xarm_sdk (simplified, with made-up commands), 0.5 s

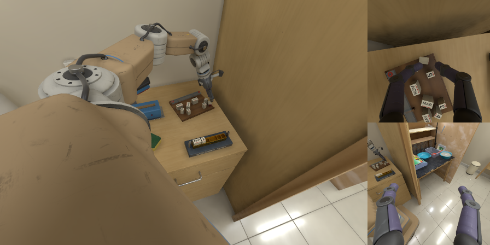R 221 -380 445, 76 48 -44, 53 -85 0, 126, tips 0 -74 146, 0 74 147. L 503 507 78, 31 -12 -94, -37 -93 0, 25, tips 0 21 146, 0 -21 147. Base. Head 58 50. Camera 59 66 591, 34 55 -76, 85 -53 0
right.set_servo_cartesian([220.6, -379.9, 445.0, -179.8, -63.8, 31.8])
right.set_gripper_position(850)
right.move_thumb(0.0, -74.4, 146.1)
right.move_index(0.0, 73.6, 146.7)
left.set_servo_cartesian([503.2, 507.0, 78.1, -179.9, -19.3, -21.7])
left.set_gripper_position(168)
left.move_thumb(0.0, 20.9, 146.3)
left.move_index(0.0, -20.6, 147.0)
base.move(0.0, 0.0, 0.0)
head.move(57.9, 49.8)

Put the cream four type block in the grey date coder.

right.set_servo_cartesian([220.1, -379.5, 445.1, -179.9, -63.9, 31.9])
left.set_servo_cartesian([396.3, 532.7, 99.4, -179.0, -12.8, -40.9])
left.set_gripper_position(172)
left.move_thumb(0.0, 21.2, 146.2)
left.move_index(0.0, -21.4, 147.0)
head.move(57.8, 49.8)
